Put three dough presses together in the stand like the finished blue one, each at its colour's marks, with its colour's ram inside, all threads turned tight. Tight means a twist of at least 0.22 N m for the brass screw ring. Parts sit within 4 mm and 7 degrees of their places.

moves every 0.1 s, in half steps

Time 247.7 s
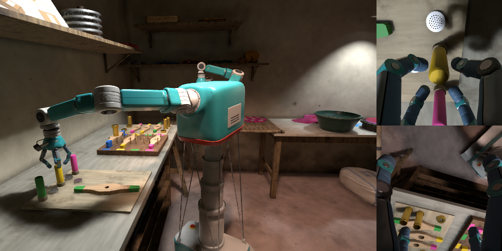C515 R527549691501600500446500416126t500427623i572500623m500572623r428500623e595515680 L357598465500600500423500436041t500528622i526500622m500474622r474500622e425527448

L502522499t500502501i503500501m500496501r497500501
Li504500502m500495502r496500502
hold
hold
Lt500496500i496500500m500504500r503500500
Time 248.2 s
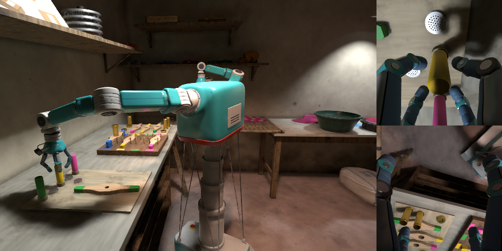C515 R527549691501600500446500416126t500427623i572500623m500572623r428500623e595515680 L357601465500600500423500436046t500530623i529500623m500471623r471500623e425529448

Lt500488500i489500500m500511500r511500500
Lt500494500i496500500m500505500r505500500
Lt500494497i489500496m500511496r511500496
Lt500497500i497500500m500504500r503500500
Lt500495498i492500497m500508497r508500497
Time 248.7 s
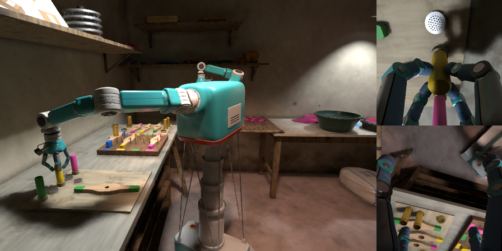C515 R527549691501600500446500416126t500427623i572500623m500572623r428500623e595515680 L357601465500600500423500436025t500520622i520500622m500481622r481500622e425529448

Lt500487494i482500491m500517491r518500491
Lt500480489i472500482m500528482r528500482
Lt500481489m500526483
Lt500481489
L500492500i473500482
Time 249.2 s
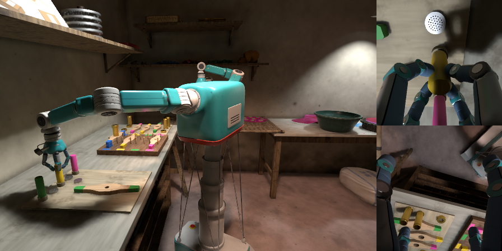C515 R527549691501600500446500416126t500427623i572500623m500572623r428500623e595515680 L357601465500600500423500436021t500518621i517500621m500484621r483500621e425529448

L501472502
L503446503
L505422509
L507406521
L515408542
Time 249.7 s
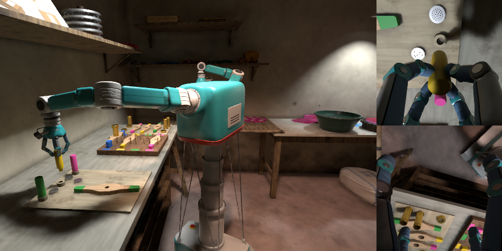C515 R527549691501600500446500416126t500427623i572500623m500572623r428500623e595515680 L358583469500600500423500436021t500518621i517500621m500484621r483500621e426523447

L521422560
L527444577
L532466591
L532482599e488490521
L532492599e481492530
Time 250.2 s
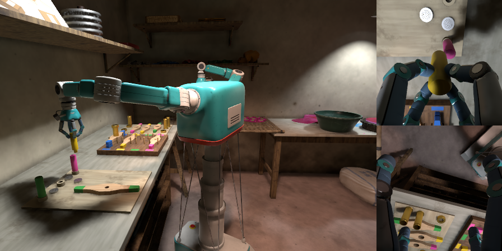C515 R527549691501600500446500416126t500427623i572500623m500572623r428500623e595515680 L366572492500600500423500436021t500518621i517500621m500484621r483500621e425518450

L532498599
L535500600
L535498600
L534498598
L532498599
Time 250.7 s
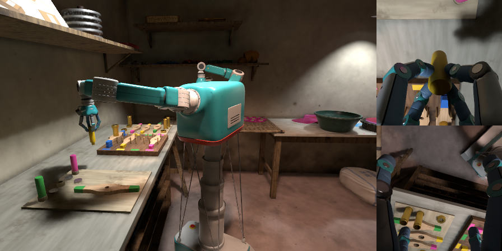C515 R527549691501600500446500416126t500427623i572500623m500572623r428500623e595515680 L375573520500600500423500436021t500518621i517500621m500484621r483500621e419519461

L532498599
L534498598
L534498598t500480488m501525484
L534498598
L532498599
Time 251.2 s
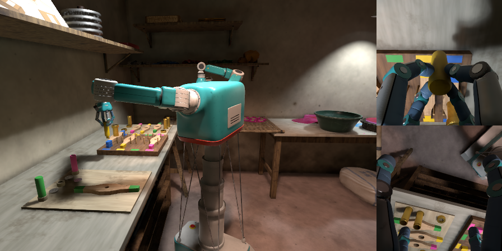C515 R527549691501600500446500416126t500427623i572500623m500572623r428500623e595515680 L384573548500600500423500436021t500518621i517500621m500484621r483500621e412521479

L532498597e490496582
L534498596e496494584
L534496598e499506587
L534498598e504510590
L534498598e511506592
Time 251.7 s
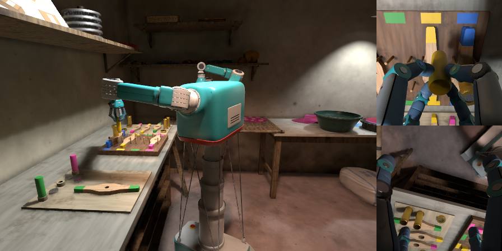C515 R527549691501600500446500416126t500427623i572500623m500572623r428500623e595515680 L392573576500600500423500436021t500518621i517500621m500484621r483500621e411521503

L534500598e518502595
L532512593
L528528581
L517540549
L507544519
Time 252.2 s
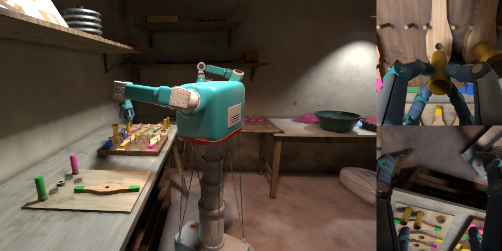C515 R527549692501600500446500416126t500427623i572500623m500572623r428500623e595515680 L399581596500600500423500436021t500518621i517500621m500484621r483500621e417525525

L503528501
L502508499
hold
Li473501482m501525484r525501483
L501498497i473501482m501525484r525501483
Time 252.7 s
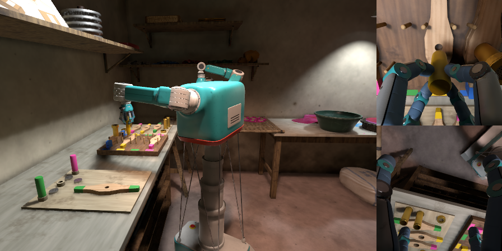C515 R527549692501600500446500416126t500427623i572500623m500572623r428500623e595515680 L399583596500600500423500436021t500518621i517500621m500484621r483500621e417527526

L503510497501500502500i473501482m501525484r525501483
L507522495501500504500i473501482m501525484r525501484
L505524496i473501482m501525484r525501484
L501520497i473501482m501525485r525501484
L501518497i473501482m501525485r525501484
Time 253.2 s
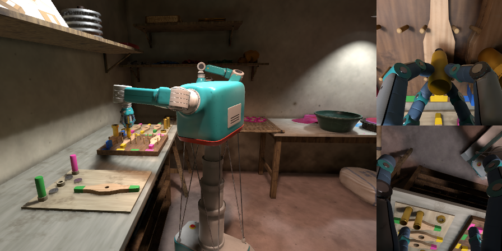C515 R527549691501600500446500416126t500427623i572500623m500572623r428500623e595515680 L399589596498600501423499436021t500518621i517500621m500484621r483500621e416530525

L502516499i473501482m501525485r525501484
L502514499i473501482m502525484r525501484
L502514499i473501482m502525484r525501484
L501512497i473501482m502525484r525501484
L501510497i473501482m502525484r525501484
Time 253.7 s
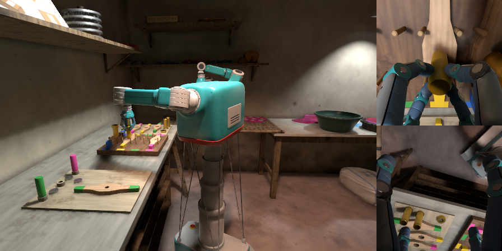C515 R527549692501600500446500416126t500427623i572500623m500572623r428500623e595515680 L400594595499600500423499436021t500518621i517500621m500484621r483500621e416532525

Li473501482m502525484r525501484
Li473501482m502525484r525501484
Li473501482m502525484r525501484
Li473501482m502525484r525501484
L502498499t500484492i479501488m501519489r520501489
Lt500494498i492500497m501507497r507500497
Lt500501500i501500500m500499500r499500500
Lt500502500i502500500m500498500r498500500
Lt500503500i503500500m500497500r498500500
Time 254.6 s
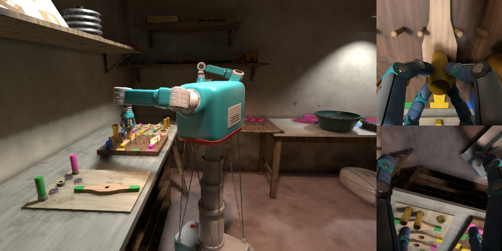C515 R527549691501600500446500416126t500427623i572500623m500572623r428500623e595515680 L400594595498600501423499436025t500520622i519500622m500482622r481500622e416532525

Lt500504500i504500500m500496500r497500500
Lt500506501i506500501m500493501r494500501
Lt500504501m500493501r494500501
Lt500503501i504500501r495500501
Li503500501m500497501r496500501
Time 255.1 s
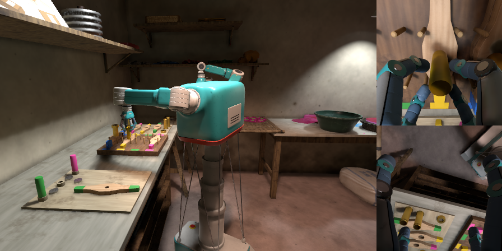C515 R527549691501600500446500416126t500427623i572500623m500572623r428500623e595515680 L400595595498600501423499436039t500526623i526500623m500474622r474500622e416533525

Lm500498501
Lt500501500
L500492500
L499472496
L496450489499502498500t500504500i504500500m500496500r496500500
L487444462499506498500t500506500i507500500m500494500r494500500
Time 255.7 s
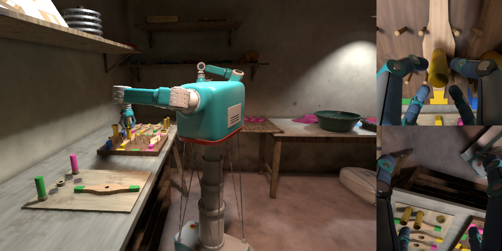C515 R527549692501600500446500416126t500427623i572500623m500572623r428500623e595515680 L399589595499600500423499437043t500528623i528500623m500472623r472500623e416530524

L476452432499510498500i506500500
L466474410499512498500
L464496402499514498500m500498500
L463506401500514500500r499500500
L463506401500514500500
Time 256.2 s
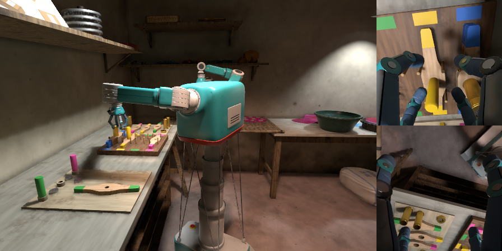C515 R527549692501600500446500416126t500427623i572500623m500572623r428500623e595515680 L390584571500600500416500446054t500533623i534500623m500467623r467500623e411526501

L463506401500514500500
L462506403500514500500
L461506401500516500500
L463506401500516500500
L464506402500514500500
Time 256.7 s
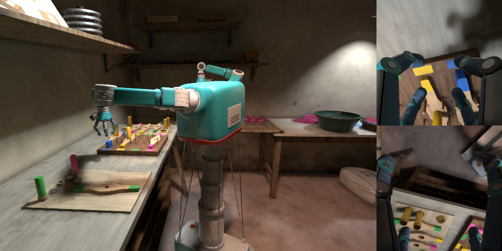C515 R527549691501600500446500416126t500427623i572500623m500572623r428500623e595515680 L379587544500600500409500459054t500533623i534500623m500466623r466500623e412526479

L461506401500514500500
L461506401500514500500
L464506402500514500500
L464504402498514501500
L461504401498514501500
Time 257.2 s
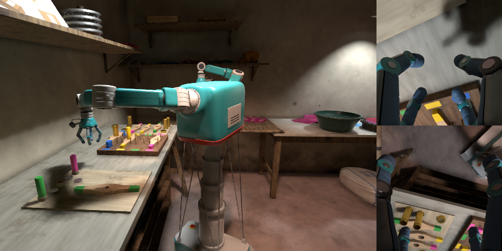C515 R527549691501600500446500416126t500427623i572500623m500572623r428500623e595515680 L369589517500600500404500472054t500533623i534500623m500466623r466500623e417526463

L461506401500514500500
L463506405500514500500
L470504419500512500500
L480502441501508502500
L489500470501504502500
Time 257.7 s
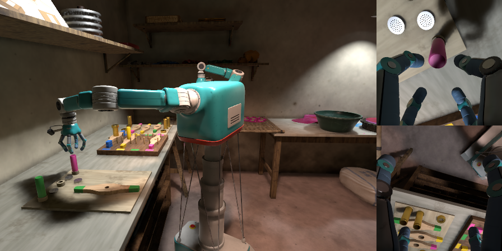C515 R527549691501600500446500416126t500427623i572500623m500572623r428500623e595515680 L360591494500600500402500483054t500533623i534500623m500466623r466500623e421526455

hold
L500498500
hold
L502500499t500496500i496500500m500504500r504500500
L502516499t500495499i492500498m500508498r507500498
L502536499497500499500t500497500i497500500m500503500r503500500
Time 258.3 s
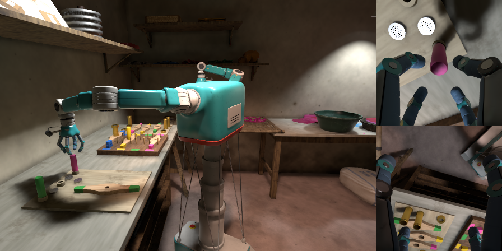C515 R527549691501600500446500416126t500427623i572500623m500572623r428500623e595515680 L359593492500600500401500483048t500530623i531500623m500469623r469500623e421527455

L502542499t500495499i492500498m500508498r508500498
L502538499t500489496i485500495m500515495r515500495
L501520497t500501501i502500501m500498501r498500501e498500505
Le499496503
Lr491500503
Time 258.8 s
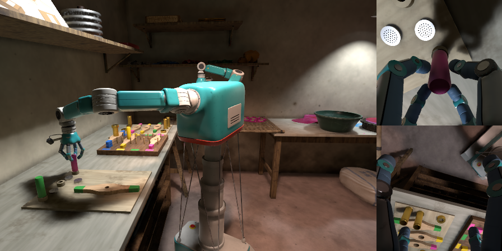C515 R527549691501600500446500416126t500427623i572500623m500572623r428500623e595515680 L359601492500600499401500483039t500527623i526500622m500474622r474500622e420530456

Li504500501
Lt500495500i496500500m500504500r504500500
Lt500490500i491500500m500509500r509500500
Lt500492497i490500497m500510497r509500497
Lt500497500i497500500m500503500r502500500
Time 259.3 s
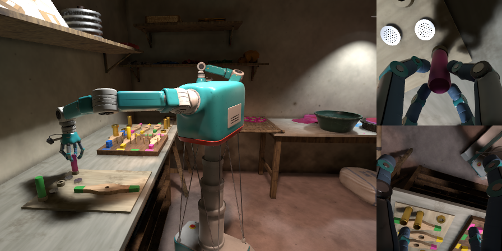C515 R527549691501600500446500416126t500427623i572500623m500572623r428500623e595515680 L359601492500600499401500483030t500521623i522500623m500478623r478500623e420530456

Lt500497500i496500500m500504500r504500500
Lr502500501
Lr503500500
Lt500495498i493500497m500507497r507500497
Lt500491496i488500494m500512494r511500495
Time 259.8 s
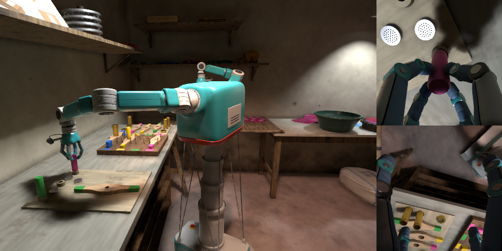C515 R527549691501600500446500416126t500427623i572500623m500572623r428500623e595515680 L359601492500600499401500483024t500519623i519500623m500481623r481500622e420530456

Lt500493496i490500495m500510495r509500496
Lt500492496i489500495m500511495r510500496
Lt500488494i484500492m500517492r516500492
L503494501t500486493i481500490m500519490r518500490
L503472501m500520489r518500490
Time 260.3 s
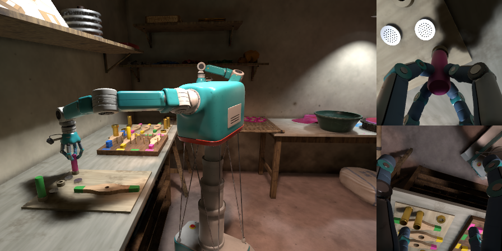C515 R527549691501600500446500416126t500427623i572500623m500572623r428500623e595515680 L359601492500600499401500483021t500517622i517500622m500482622r483500622e420530456

L506448506m500519490
L524434526
L542432549r517500491
L557452567
L566476574
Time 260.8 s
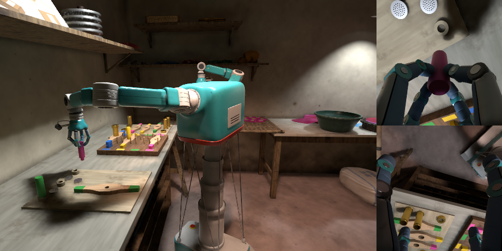C515 R527549691501600500446500416126t500427623i572500623m500572623r428500623e595515680 L368586502500600499401500483021t500517622i517500622m500483622r483500621e421523455

L569488577
L571490581
L573490581
L570490579
L570490579e482494540
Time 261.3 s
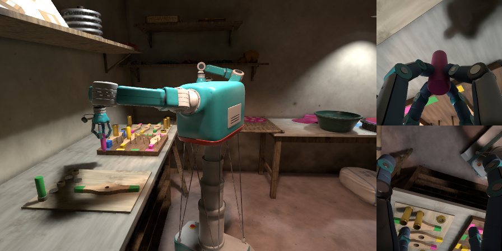C515 R527549691501600500446500416126t500427623i572500623m500572623r428500623e595515680 L387584525500600499401500483021t500517622i517500622m500483622r483500621e418523460

L570490579
L573488581
L570490579t500487493i483500491m500518490
L570490579
L570490579
